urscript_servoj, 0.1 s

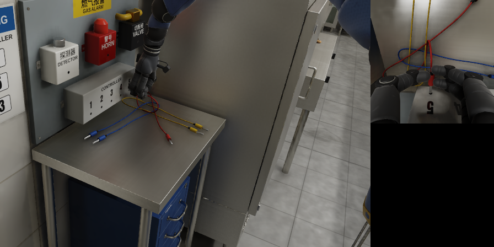R joints 29 121 -94 90 -22 21 50, 99 -1064 84, 7 -12 -99, 89 45 1, 3, tips 0 -15 159, 15 7 160, -15 13 161. Torso joints 777. Base. Camera 818 -37 701, -60 -63 -50, -77 62 13
servoj([0.4995, 2.1089, -1.6442, 1.5763, -0.3880, 0.3588, 0.8740])
rq_move(250)
set_thumb([0.000, -0.015, 0.159])
set_index([0.015, 0.007, 0.160])
set_middle([-0.015, 0.013, 0.161])
set_torso([0.777])
set_base([0.000, 0.000, 0.0000])

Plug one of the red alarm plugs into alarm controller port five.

servoj([0.4972, 2.1019, -1.6395, 1.5633, -0.3913, 0.3640, 0.8730])
rq_move(255)
set_thumb([0.000, 0.003, 0.147])
set_index([0.015, -0.007, 0.151])
set_middle([-0.015, -0.003, 0.152])
set_base([0.000, 0.000, -0.0002])
